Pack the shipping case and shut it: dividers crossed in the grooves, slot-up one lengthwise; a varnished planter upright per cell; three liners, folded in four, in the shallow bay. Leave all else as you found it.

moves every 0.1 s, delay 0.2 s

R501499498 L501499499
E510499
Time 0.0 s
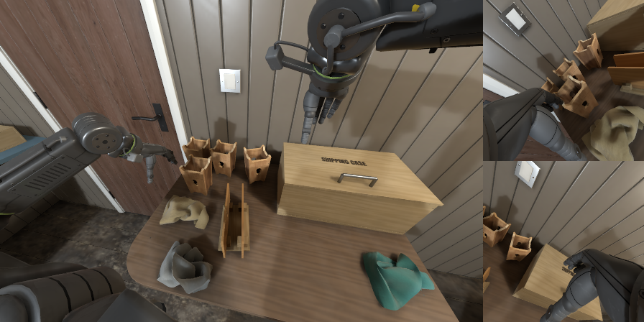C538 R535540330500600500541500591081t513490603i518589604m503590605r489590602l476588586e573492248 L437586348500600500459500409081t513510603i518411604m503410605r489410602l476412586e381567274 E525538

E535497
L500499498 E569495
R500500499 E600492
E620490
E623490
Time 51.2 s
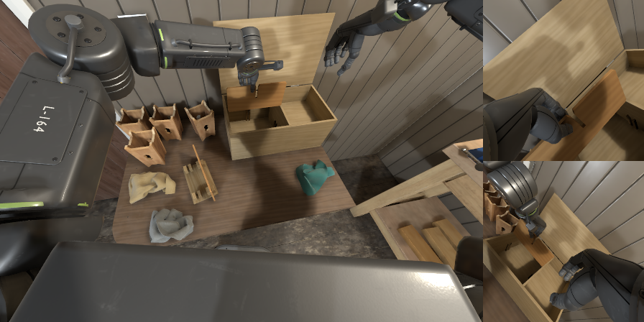C558 R558554353500600500465500594031t513518604i517561605m504561605r489561602l477563592e614531277 L510588384508599508501508400001t512469604i517455606m503456605r490459602l478459591e443531315 E503557

L499500499501501499500
hold
Li497509496
Li496507497m500502500
hold
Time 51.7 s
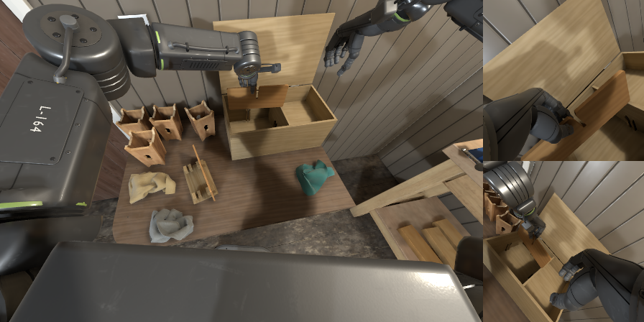C558 R558554353500600500465500594031t513518604i517561605m504561605r489561602l477563592e614531277 L510589384510599510499510400001t512471604i521457606m503457604r490459602l478459591e442532315 E503557

Lt500481492i498511496
Li499513495
L498498498
L497498498
Li497511495m501502498
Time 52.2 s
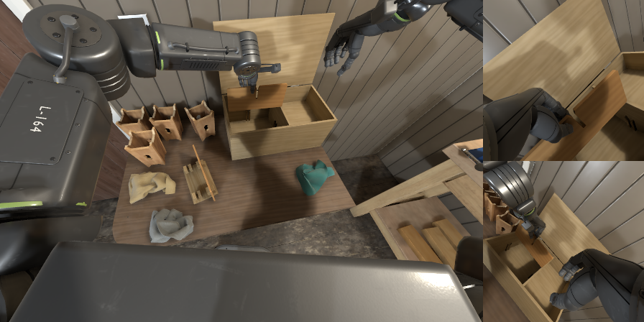C558 R558554353500600500465500594031t513518604i517561605m504561605r489561602l477563592e614531277 L510589384510599510500510400001t513470604i520456606m503457605r490459602l478459591e442531315 E503557

hold
hold
hold
hold
L499500499499499500500
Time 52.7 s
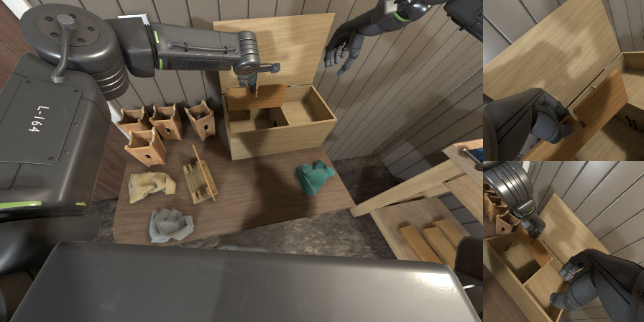C558 R558554353500600500465500594031t513518604i517561605m504561605r489561602l477563592e614531277 L509589383510599510500510400001t513470604i520456606m504456604r490459602l478459591e442531315 E503557

L498500499499498500500
L498500499499497500500
L497500499499496500500
L497500498499495500500t501481492i497512495m500502499r501504498
L497500498499496500500
L498500498499497500500
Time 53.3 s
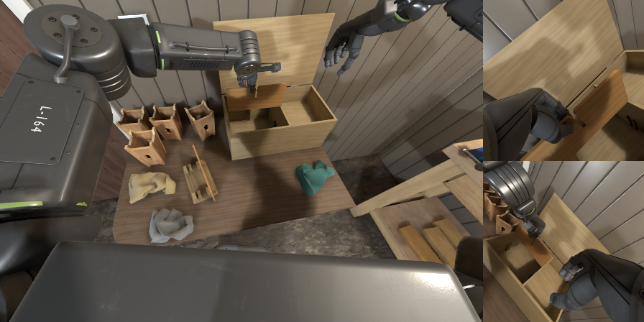C558 R558554353500600500465500594031t513518604i517561605m504561605r489561602l477563592e614531277 L509589384509599509504508400001t513470604i520456606m504456604r490459602l478459591e443532315 E503557

L499502499
L499503499
L499505499t501481493i496512495r500504497l501500500
L498505499
L498506498m500502500l499500500
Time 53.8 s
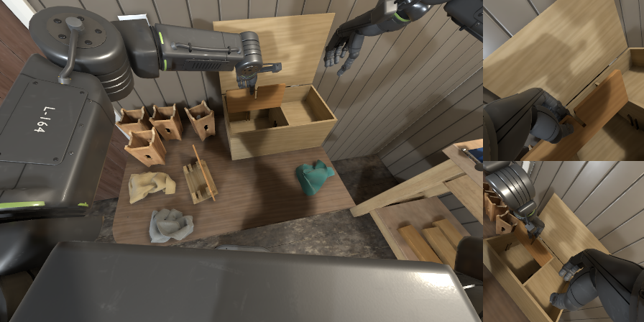C558 R558554353500600500465500594031t513518604i517561605m504561605r489561602l477563592e614531277 L509590384509599508507507400001t513470604i520456606m504456604r490459602l478459591e444532315 E503557

L498507498i498514494r501503499
L499511498
L498516499
L497519499
L496521499
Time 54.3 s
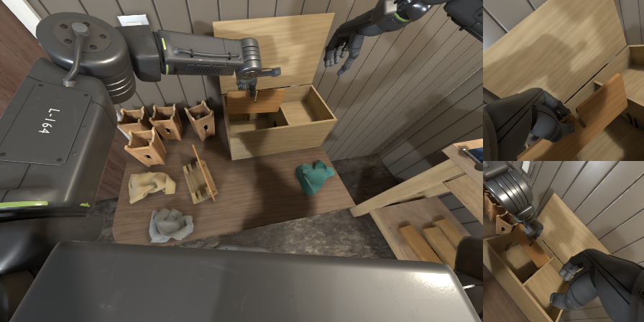C558 R557554354500600500465500594031t513518604i517561605m504561605r489561602l477563592e614531278 L509595384509599508506507400001t517470604i524455606m504457605r490459601l477459591e443534316 E503557

L495521499t495482492i492515494m500502499r501504498e503510502
L494521499e504509502
L495523499
L497524500
L498523500
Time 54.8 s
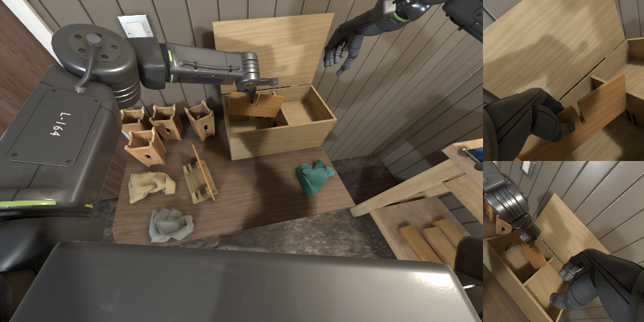C557 R557554354500600500465500594031t513518604i517561605m504561605r489561602l477563592e614531278 L509602384509599508507508401000t515469604i519456606m504457605r490459601l477459591e445538317 E503557

L498520500
L498515499
Lt501480492i497513494m500504497r500501500
hold
hold
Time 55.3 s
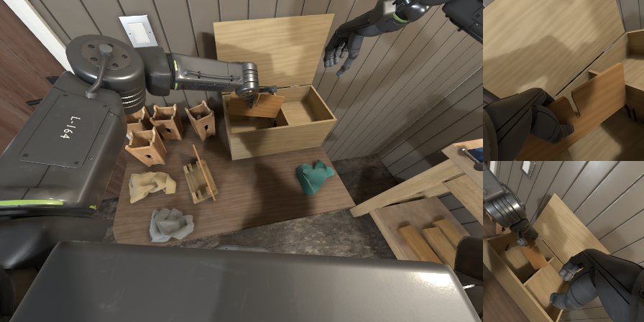C557 R558554354500600500465500594031t513518604i517561605m504561605r489561602l477563592e614531279 L509606384509599508506508401000t514470604i518456606m504457605r490459601l477459591e445540318 E503557

L498509500
hold
L498506500
L498502499
L498497499500500499500
L497493499500501500500
L497491499501502499500
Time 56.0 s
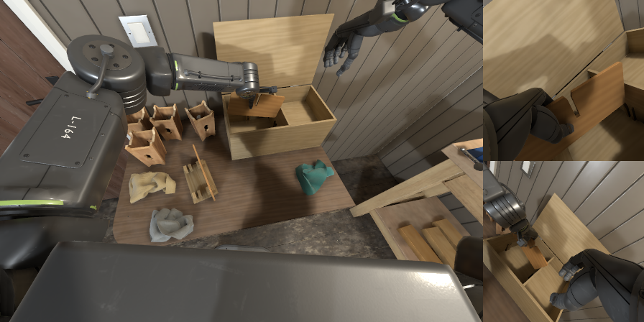C557 R557554354500600500465500594031t513518604i517561605m504561605r489561602l477563592e614531278 L509605384508599508506507400000t514470604i514456605m503457604r490459602l476459591e445540317 E503557

L497491498502502498500
L497492497503503496500
L497494498503505494500
L496494500503506493500
L495495500503507492500
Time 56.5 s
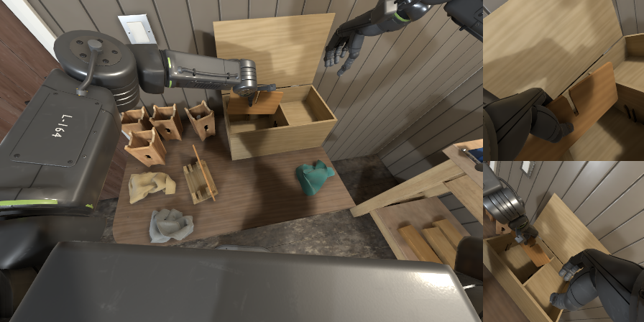C558 R558554353500600500465500594031t513518604i517561605m504561605r489561602l477563592e614531278 L508603383511599510503510400000t514468604i514455606m503457604r490460602l477459591e442539316 E503557

L495494500503507492500
L496494500503508492500e485500498
L497493501502508492500e486502498
L498493501501508493500e490502499
L499494501500508493500
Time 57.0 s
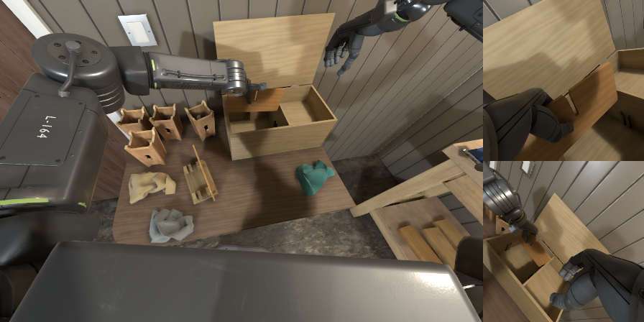C558 R558554353500600500465500594031t513518604i517561605m504561605r489561602l477563592e614531277 L507601384523597512493514401000t514468604i514455606m503457604r490460602l477459591e434539315 E503557

L499495501500508494500
L499495501500507494500t500483493i503515494
L499495500500506495500
L499496500500504496500
L499497499500503497500
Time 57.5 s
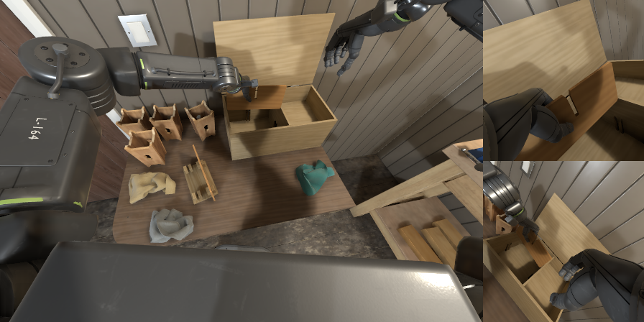C558 R558554353500600500465500594031t513518604i517561605m504561605r489561602l477563592e614531277 L508599385533594509484514402000t514468604i514455606m503457604r490460602l477459591e430540315 E503557

L499498499
hold
hold
hold
L499499499501502500500
L499499499501503500500
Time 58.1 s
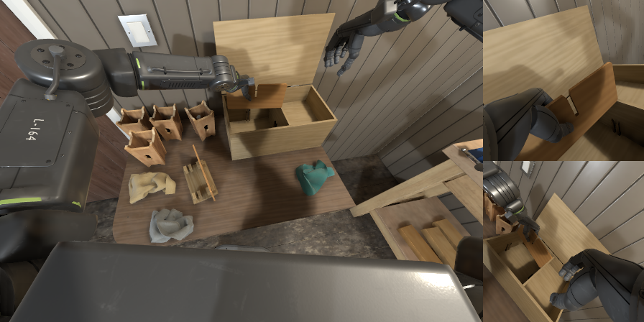C558 R558554353500600500465500594031t513518604i517561605m504561605r489561602l477563592e614531277 L508598385535593508482515403000t514468604i514455606m503457604r490460602l477459591e429541315 E503557

L499500499501505499500
L499500499501507499500
L498500499501509499500
L498500499502510499500
L498500499502511499500
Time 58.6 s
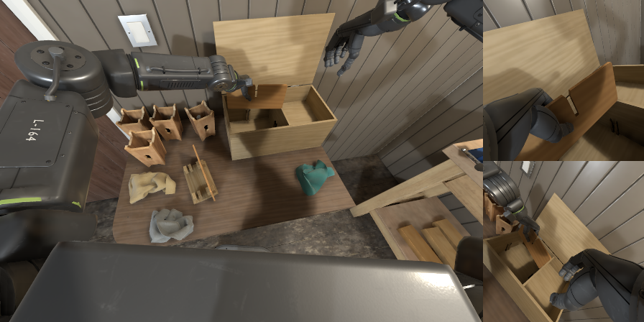C558 R558554353500600500465500594031t513518604i517561605m504561605r489561602l477563592e614531277 L508598385536593506473516405000t514468604i514455606m503457604r490460602l477459591e429541314 E503557

L499500499502510499500
L499502499501508499500e501502500
L499504499501506500500
L499508499
L499512498500502500500
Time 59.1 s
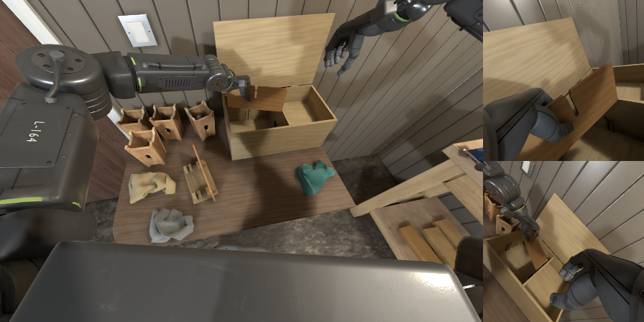C558 R558554353500600500465500594031t513518604i517561605m504561605r489561602l477563592e614531277 L508599385538593503462518409000t514468604i514455606m503457604r490460602l477459591e428542314 E503557

L499516498
L499516498
L499516498
L500513498
L500509498t499483493i503516493
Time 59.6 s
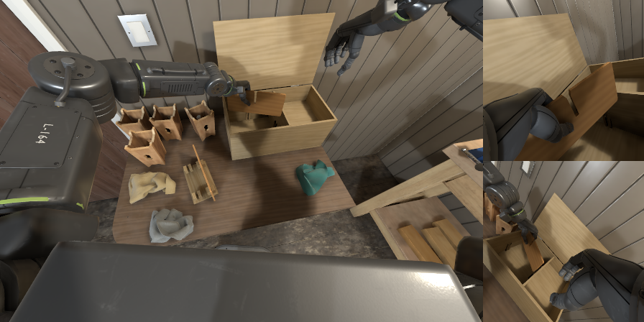C558 R558554353500600500465500594031t513518604i517561605m504561605r489561602l477563592e614531277 L507605385537593502461518410000t514468604i514455606m503457604r490460602l477459591e429546315 E503557

hold
hold
hold
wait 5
L500500497500499500500
L500503497500498500500
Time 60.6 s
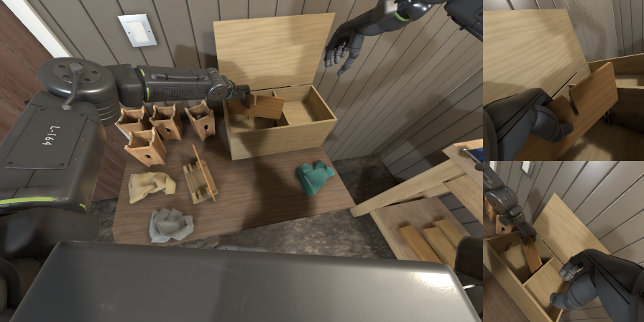C558 R558554353500600500465500594031t513518604i517561605m504561605r489561602l477563592e614531277 L508608385538593502461518410000t514469604i514455606m503457604r490460602l477459591e429547315 E503557

L500507496500496500500
L499510496500494500500
L499513496500493499500
L499514496500491499500e501512501
L499514496500490499500
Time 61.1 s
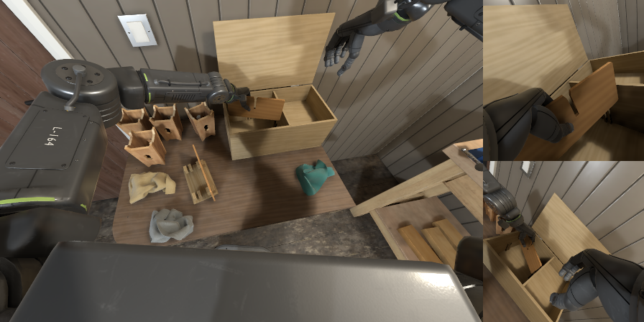C558 R558554353500600500465500594031t513518604i517561605m504561605r489561602l477563592e614531277 L508612385537593505467518407000t514469604i514455606m503457604r490460602l477459591e429549315 E503557

L499511496501489500500
L499509496501489500500
L499508496501488500500
L499507496500489500500
L499504496500489499500
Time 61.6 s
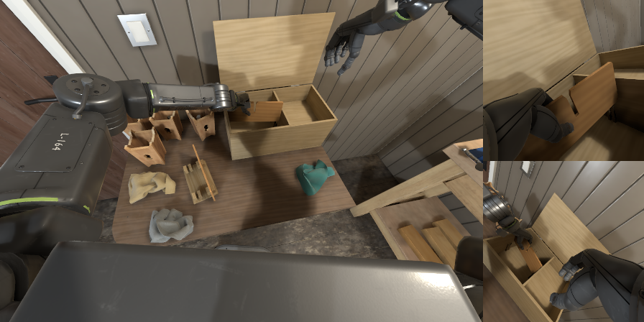C558 R558553353500600500465500594031t513518604i517561605m504561605r489561602l477563592e614531277 L508616384536593510480518404000t514469604i514455606m503457604r490460602l477459591e429555315 E503557

L500502496500491499500
L500501497500492499500
L500500497500494500500
L499500498500496500500
L499500498
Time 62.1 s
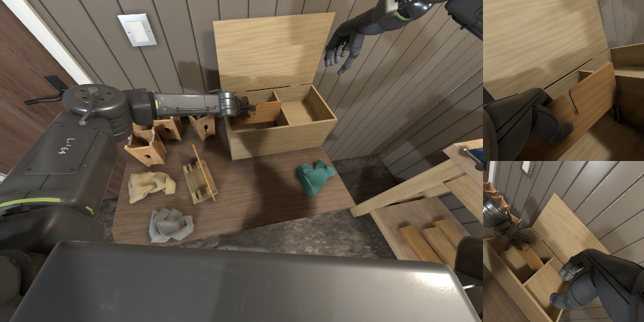C558 R558553353500600500465500594031t513518604i517561605m504561605r489561602l477563592e614531278 L508617383535592515493518402000t514469604i514455606m503457604r490460602l477459591e429558315 E503557

hold
hold
L499501499500499500500
L500503499500499501500
L500506499
L500507498t498483493
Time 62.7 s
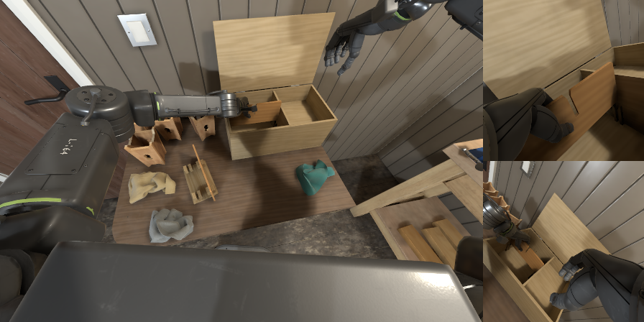C558 R558553353500600500465500594031t513518604i517561605m504561605r489561602l477563592e614531278 L508618383534593516496518402000t514469604i514455606m503457604r490460602l477459591e430559315 E503557

L499508498
L499508499
L499508499
L499508499
L499508499
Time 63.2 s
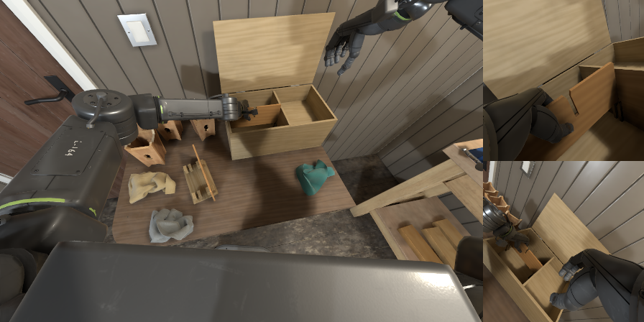C558 R558553353500600500465500594031t513518604i517561605m504561605r489561602l477563592e614531278 L508622383534593516496518402000t514469604i514455606m503457604r490460602l477459591e431561315 E503557

L499508499
hold
hold
hold
hold
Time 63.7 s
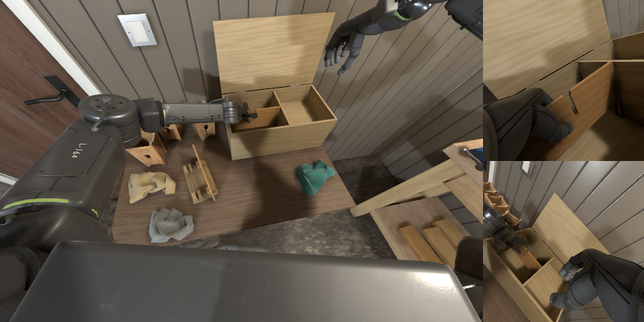C558 R558554353500600500465500594031t513518604i517561605m504561605r489561602l477563592e614531277 L508625383534593516496518402000t514469604i514455606m503457604r490460602l477459591e431564315 E503557

L499503499t498485494i503515494r499500500e504499501
L499506499t498489496i503513495m500503499r500499500
L499506499500500501500t497491497i503511496
L500504498499500503500t497493498m500502499r500501500
L500503498499500505500t496493498i500509497r499500500
L500503499499500506500t497493498m501500500
